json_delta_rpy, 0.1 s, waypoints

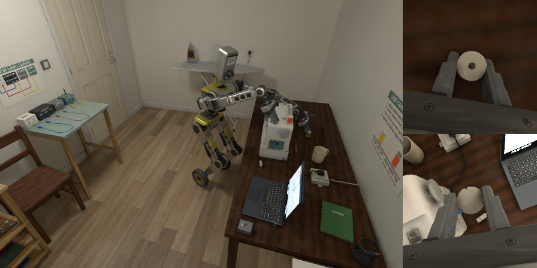R 656 -210 375, 56 13 -82, 23 -97 0, 32. L 699 343 30, 58 3 -82, 6 -100 0, 30. Base. Camera 1174 -1342 1090, -59 57 -57, 71 71 -3

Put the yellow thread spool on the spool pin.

{"right": {"position": {"x": -0.8, "y": 0.4, "z": -0.3}, "rotation": {"roll": 0.1, "pitch": 0.0, "yaw": -0.3}, "grip": 0.00}, "left": {"position": {"x": 0.2, "y": -0.7, "z": 26.0}, "rotation": {"roll": 0.0, "pitch": -0.2, "yaw": 0.0}, "grip": 0.00}, "base": {"forward": -0.1, "left": 0.2, "turn_left": 0.0}}
